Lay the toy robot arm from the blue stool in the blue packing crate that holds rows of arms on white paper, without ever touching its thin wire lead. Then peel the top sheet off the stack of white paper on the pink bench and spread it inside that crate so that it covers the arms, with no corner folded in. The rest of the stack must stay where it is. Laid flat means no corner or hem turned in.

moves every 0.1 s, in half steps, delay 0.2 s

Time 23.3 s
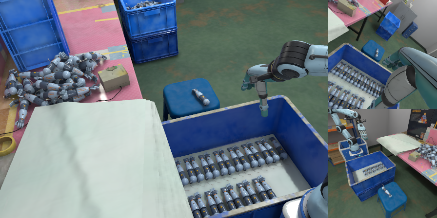C543 R565672436500600500477500597114t518487647i525624648m505625649r485625645l467623622e659595340

hold
R499502506500498500500t500503501i500496501m500496500r500496500l500497501
R497508517500494500500t500507501i500493501m500493500r500493500l500495503
R493518537501488498500t500510501i500490500m500490500r500490500l500493504
R487532559502480497500t500511500i500490500m500489500r500490500l500494503
R479546587505470496500t500511500i500490500m500489500r500489500l501494503
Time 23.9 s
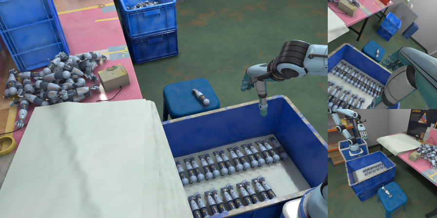C543 R564673438500600500475500597109t518492648i525618650m505619649r485620645l466619624e658595340

R474560612505462496500t500510500i500490500m500489500r500489500l500495502
R475566623506458497500t500502500i500501500m500499500r500494500l500495502
R476566624506458497500t500512500i500495500m500497500r500495500l500493502
R478564621508460498500t500501500i500499500m500498500r500499500
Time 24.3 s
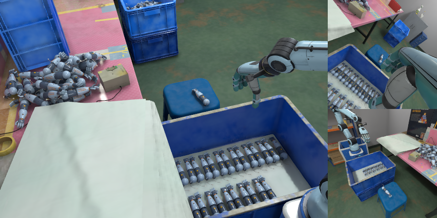C543 R561681453503600501458500591082t518505648i525605649m505606649r485606645l467611628e644591345

R478564618508460498500t500503500m500495500r500497500l500496500
R478562616508462498500t500500499i500497500m500496500l500499500
R478564616506462497500t501517499i500492500m500497500
R478566618506460497500t500501500i500498500e441538625
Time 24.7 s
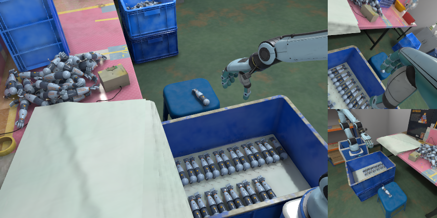C543 R557692474504600505437499577077t518509648i525604649m505603649r485603645l467604630e627587362

R476572622508458498500i500499500m500499500r500499500
R472576629508456498500i500502500
R470582635508454498500
R469584638508452498500
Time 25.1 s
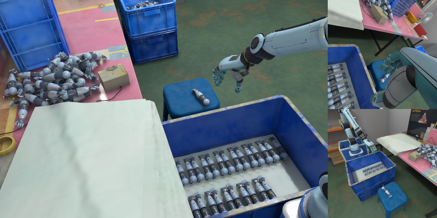C543 R554704494505599509420499560070t518513648i525600649m505601649r485602645l467604630e616591384

R470586639509450500500
R471588637509452500500
R471588637509452500500
R471588633509452500500
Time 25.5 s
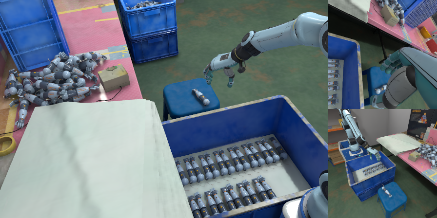C543 R549718518504599514406499535072t518511648i525600649m505601649r485601645l467604630e608604411

R472588631509454500500
R473586627509456500500
R474584621507458499500
R476578613506460501500
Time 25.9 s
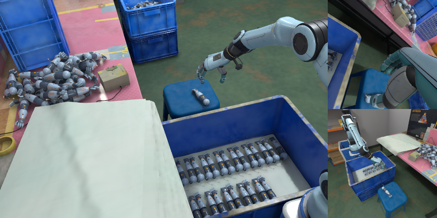C543 R544733542500598519400498508072t518511648i525600649m505601649r485601645l467604630e602621438

R480574606506464501500
R481570599506466501500
R481566590506468501500
R484560583506472501500
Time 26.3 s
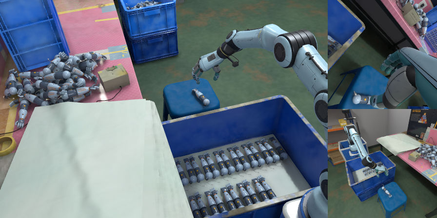C543 R540746561495597522401499484072t518511648i525600649m505601649r485601645l467604630e598642460

R484556578506474501500
R485550572506476501500
R487548564504478500500
R490542559504480500500
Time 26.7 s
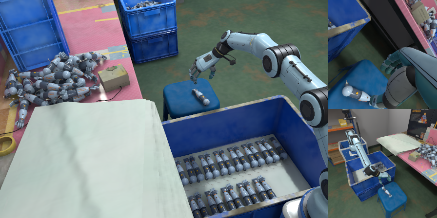C543 R537756576491597524406499467072t518511648i525600649m505601649r485601645l467604630e596664475

R491536550504484500500
R495528538503488499500
R496518523502492501500
hold
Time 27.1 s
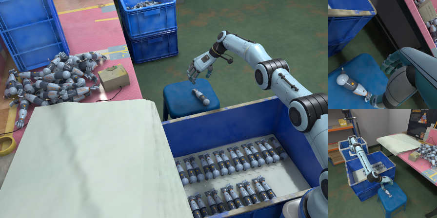C543 R535763586488596524410500456072t518511648i525600649m505601649r485601645l467604630e594686484

hold
hold
hold
hold
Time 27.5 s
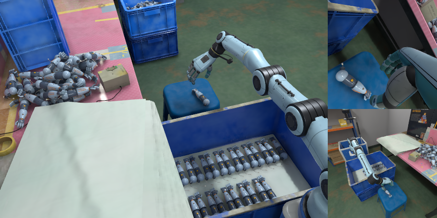C543 R535765588487596524411500454072t518511648i525600649m505601649r485601645l467604630e593695487

R501508498500502500500
R502522497
R503546495500504500500
R504568493500508500500
R505586491500510500500
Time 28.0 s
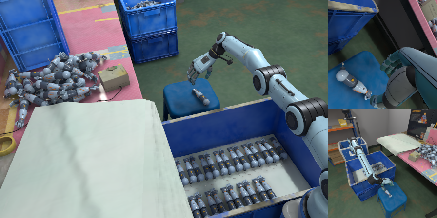C543 R535767587487596525411500455072t518511648i525600649m505601649r485601645l467604630e593695487

R508590491501510498500
R506582494
R505568496500504500500
R501558498
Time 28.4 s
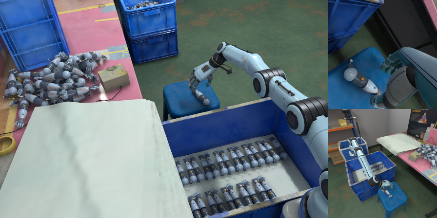C543 R536782586489596525408500460072t518511648i525600649m505601649r485601645l467604630e594697486

R500554500500502500500
R500546500
R499536502
hold
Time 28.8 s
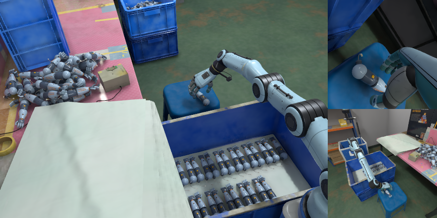C543 R536792586490596525408500461072t518511648i525600649m505601649r485601645l467604630e594704486

R500510500
hold
Rt500501500i500499500m500498500r500498500l500498500
Rt500505500i500496500m500495500r500495500l500495500
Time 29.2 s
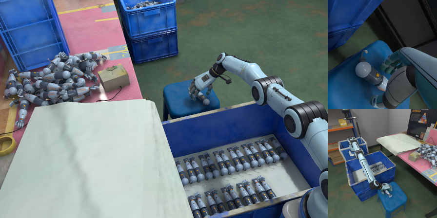C543 R536796586490596525408500461072t518511648i525600649m505601649r485601645l467604630e594708486

Rt500508500i500492500m500492500r500492500l500492500
Rt500511500i500490500m500490500r500490500l500490500
Rt500511500i500489500m500489500r500489500l500490500
Rt500510500i500489500m500489500r500489500l500490500
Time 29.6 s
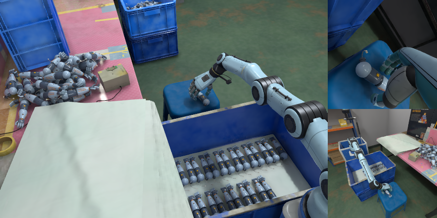C543 R536796586490596525408500461060t518517648i525595650m505595649r485595645l467597630e594708486

Rt500510500i500489500m500489500r500489500l500490500
Rt500510500i500489500m500489500r500489500l500489500
Rt500510500i500494500m500495500r500495500l500495500
Rt500502499i500497499m500499499r500495500l500495500
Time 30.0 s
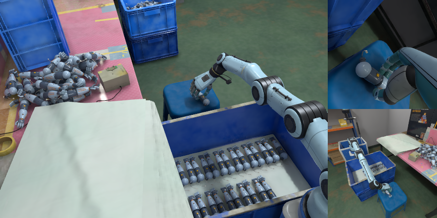C543 R536796586490596525408500461034t518529648i525581650m505581649r485581645l467584630e594708486

Rt501510497i500494498m500498498r500497500l500497500
Rt501517495i500490497m500495498
Rt502520494i500489497m500495498
Rt502521494i499487496m500493498r500499500l500499500
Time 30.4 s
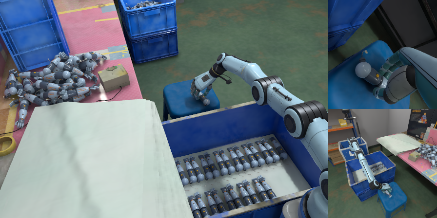C543 R537796586490596525408500461031t518530648i525579650m505579649r485575645l467577630e594708486

Rr500498500l500498500
Rt501519495
hold
Rr500497499
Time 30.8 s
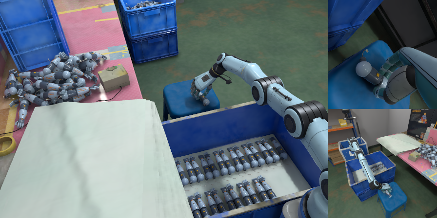C543 R536796586490596525408500461030t518532648i525579649m505579649r485573645l467575630e594708486

hold
R500494500
R502482497500502500500
R504462493500504500500
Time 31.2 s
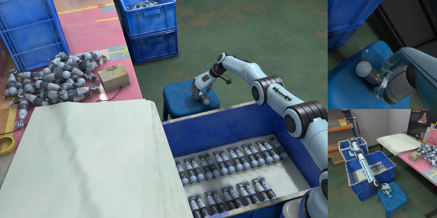C543 R536796586490596525408500461030t518531648i525579649m504579649r485572645l467575630e594708486

R509436489500508500500
R512412482500512500500e508368482
R518394471500518500500e510330474
R523386463500526500500e513312464
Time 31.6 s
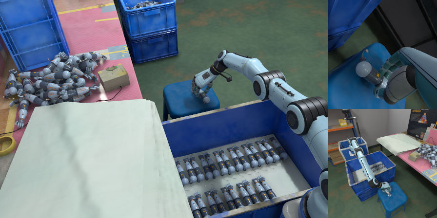C543 R537789585490596526407500464030t518531648i525579649m504579649r485572645l467575630e594700485

R531388453500534500500e517306450
R536396444500542500500e517318436
R540408437498548499500
R542418434498554499500
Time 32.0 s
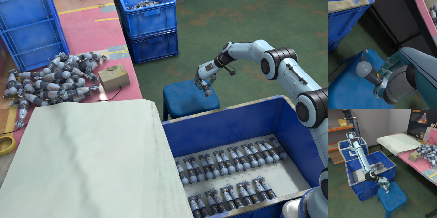C543 R542770578494596527402500480030t518531648i525579649m504579649r485572645l467575630e596670479

R545430429498560499500
R548438426500564500500
R550446423500566500500
R550452423498566499500
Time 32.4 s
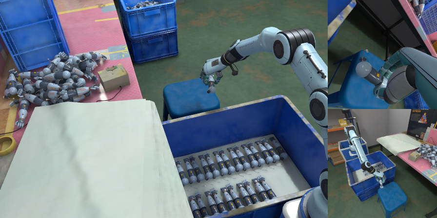C543 R549756567503596527401500513030t518531648i525579649m504579649r485572645l467575630e599643465

R551456421498566499500
R551460421498566499500
R553466417499566497500
R553470417499568497500
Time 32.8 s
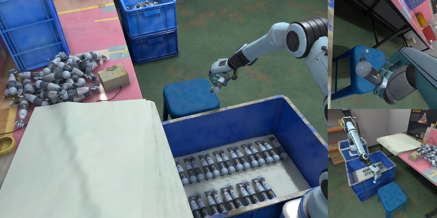C543 R558748554513596524414499550030t518531648i525579649m504579649r485572645l467575630e601625448

R553474417501568498500
R554478416500566500500
R559486411500566500500
R561494408498566499500
